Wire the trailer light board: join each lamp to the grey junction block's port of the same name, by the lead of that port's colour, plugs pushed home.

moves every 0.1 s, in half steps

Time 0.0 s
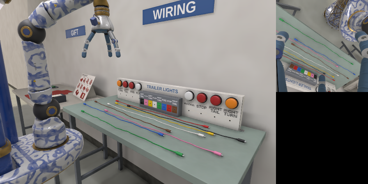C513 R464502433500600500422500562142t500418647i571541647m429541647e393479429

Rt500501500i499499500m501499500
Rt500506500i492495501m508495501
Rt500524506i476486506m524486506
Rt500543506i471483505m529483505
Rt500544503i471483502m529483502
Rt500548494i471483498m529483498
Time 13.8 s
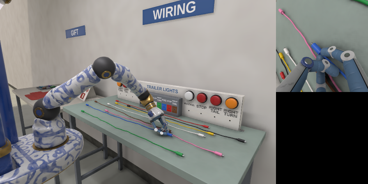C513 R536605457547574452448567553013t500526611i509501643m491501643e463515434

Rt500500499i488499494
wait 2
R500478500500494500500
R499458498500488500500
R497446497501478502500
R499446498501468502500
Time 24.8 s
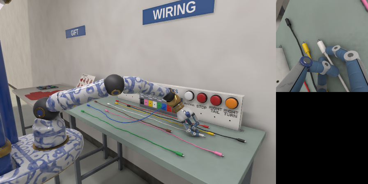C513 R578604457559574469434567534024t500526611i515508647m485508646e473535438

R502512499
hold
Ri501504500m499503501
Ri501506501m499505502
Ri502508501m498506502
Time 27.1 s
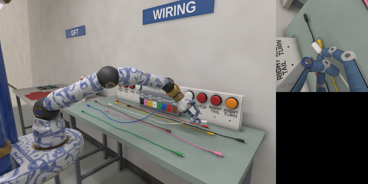C513 R578586457565574484428567517013t500526610i508502643m491502643e468525430

R485426515501462502500
R472438531500462500500
R460464549500462500500
R452490557501464502500
R448504563501462502500
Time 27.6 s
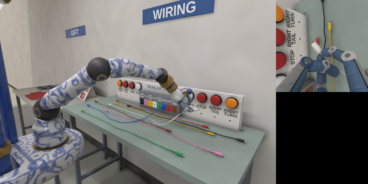C513 R569576468567574506426567492013t500526610i508502643m491502643e461516420

R448508563501462502500e486492471
R448510563501462502500e490500471
R448512563501462502500e495504476
R448512563500462500500e496506480
R450510562500464500500e501510480
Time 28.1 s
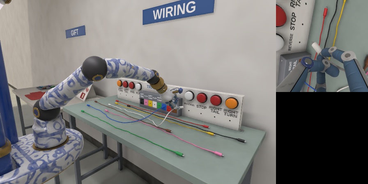C513 R555578485561574528433567467013t500526610i508502643m491502643e458515414

R450510562501462502500
R448512563501462502500
R448512563501462502500
R449510564501464502500
R449510564501466502500
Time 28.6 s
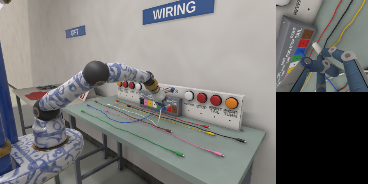C513 R541581503547575546447566447013t500526610i508502643m491502643e460519411

R444512568501472502500
R440510574500484500500e506496526
R436510580
R435512583
R433512584
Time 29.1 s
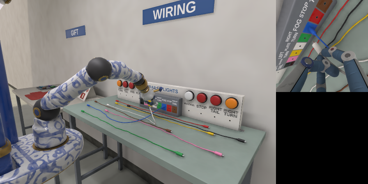C513 R524584523542575551453566442013t500526610i508502643m491502643e461516420

R437514584e498476564
R447518580
R469530573
R493538561
R511538543
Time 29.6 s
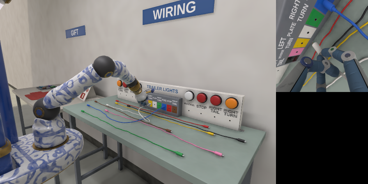C513 R515591542542575551453566442013t500526610i508502643m491502643e462514437

R518532527502500499500
R513518512
hold
R500500500
hold
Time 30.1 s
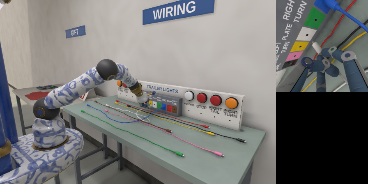C513 R517595544542575551453566442013t500526610i508502643m491502643e465518441

hold
hold
hold
hold
hold
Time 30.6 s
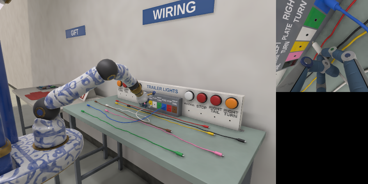C513 R517595544542575551453566442013t500526610i508502643m491502643e465518441

R506498504504502498500
R513496510505502496500
R516496513505502496500
R514498514505502496500
R512500513503502497500
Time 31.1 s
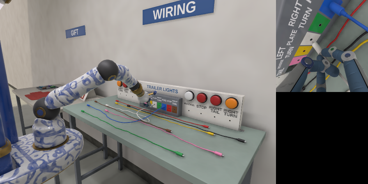C513 R521594547545572553454570445013t500526610i508502643m491502643e465519443

R509502511
R506504510
R506502508e506514504
R508498510
R511494511
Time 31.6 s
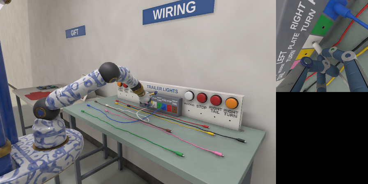C513 R523595550546571553454570446013t500526610i508504643m491503644e466522445

R514492514
R515496515
R518496518
R518496518
R515498515
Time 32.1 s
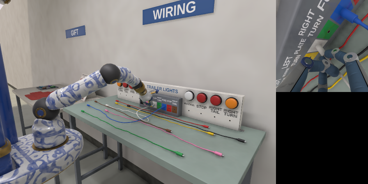C513 R525593552545572553453569445018t500526610i508510644m491509645e467524447

hold
R508500510
Rt500500501
hold
R504500505
R500502500
R496504495
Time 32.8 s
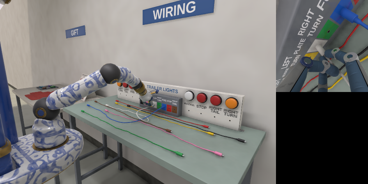C513 R525594552546572553453570445017t500526611i509509644m491507644e467523447

R495502493
R496500495
Ri487496492m513497493
Ri487497493m513498494
hold
Ri503503499m496503499
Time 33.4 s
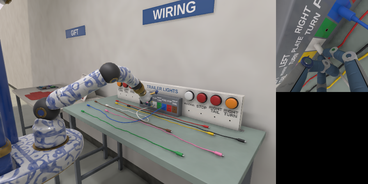C513 R524594551546571553454570446014t500526611i509505644m492503644e466522447

Ri512507498m488507498
hold
Ri513507499m488507499
Ri502501503m498502503
Ri497498504m503499504
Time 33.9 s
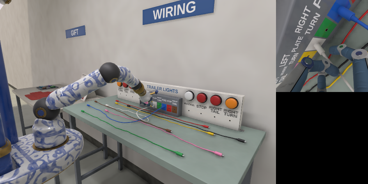C513 R524594551546571553454570446033t500526611i521513643m479511644e466522446

Rt500500499i494496504m505498504
Rm505498502
Ri497498501
hold
Rt500500501
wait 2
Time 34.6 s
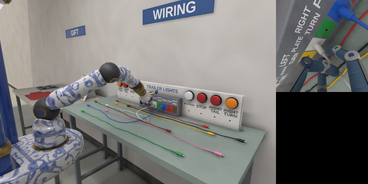C513 R524594551546571553454570446024t500526611i515509646m485509647e466522446

R488482487
R473464472
R458450457e472450453
R448450448e463444446
R442454442e453440444
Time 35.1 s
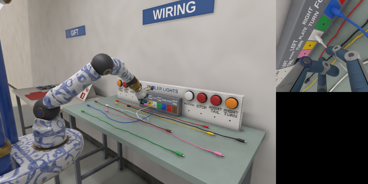C513 R515584541546571553454570446024t500526611i515509646m485509647e460512438

R438462443e448442448
R445472449e451452455
R455478458
R472488475
hold
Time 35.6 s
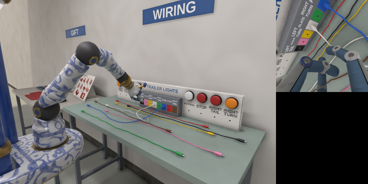C513 R503578531546571553454570446024t500526611i515509646m485509647e449500428

hold
hold
B500501500
B503507500
B508518500
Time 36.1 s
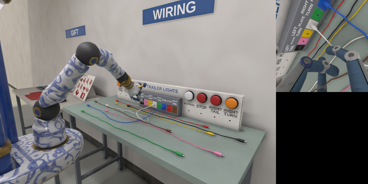C513 R503578532546571553454570446024t500526611i515509646m485509647e448500428

B513531500
B518542500
B522551500
B524556500
B525558500
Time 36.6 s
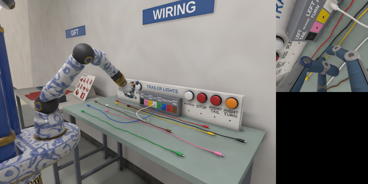C513 R490578556546571553454570446024t500526611i515509646m485509647e437500450

B524556501
B522550501
B518543500
B514532500
B508520500
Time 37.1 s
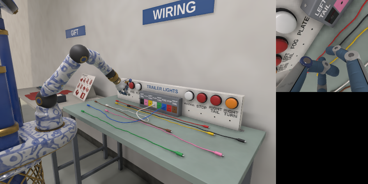C513 R478578579546571553454570446024t500526611i515509646m485509647e424500474

hold
hold
hold
hold
hold
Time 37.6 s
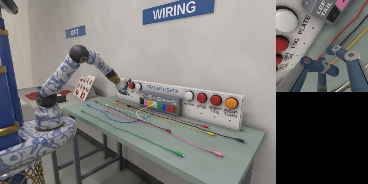C513 R478578579546571553454570446024t500526611i515509646m485509647e423500475

hold
hold
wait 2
R498502501502502504500
R493508503504508509500
R487514505507516517500e496494517
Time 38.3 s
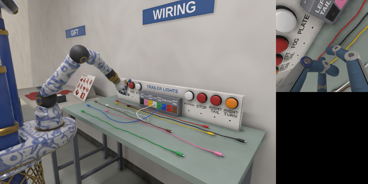C513 R477579579545572553450569448024t500526611i515509646m485509647e423501476

R480522510511522526500e493490525
R473526513514530533500e494492528
R469530513516540539500e494492533
R465532514517548547500e492490538
R461532516519556553500e487488542
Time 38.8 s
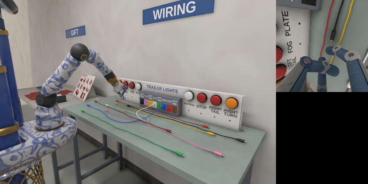C513 R470586582537579550418553477024t500526612i515509646m485509647e421498484

R458530519524566557500e482486546
R457526522524576559500e479486548
R460520523528586562500e475484549
R460512525528594564500e470484549
R463504526531602565500e465482547
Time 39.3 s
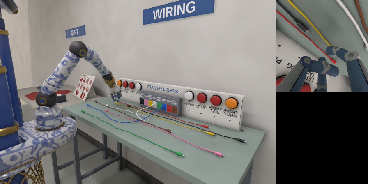C513 R459592587526585546413500550024t500526611i515509646m485509647e415494497

R471498523534612566500e460482545
R482494509534622568500e455480538
R495494487535632570500e449480529
R508492466538642571500e446478522
R517482456540648570500e445478514
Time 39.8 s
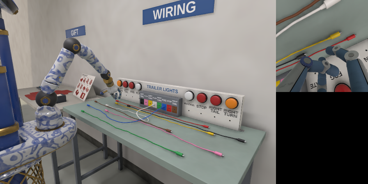C513 R456592587525586544522450584024t500526611i515509646m485509647e402488506

R524470453546654570500e444478506
R527462454554654569500e446480501
R522468459556650572500e455484501
R506494467548634575500e472494516
R486528482536610576500e488506535
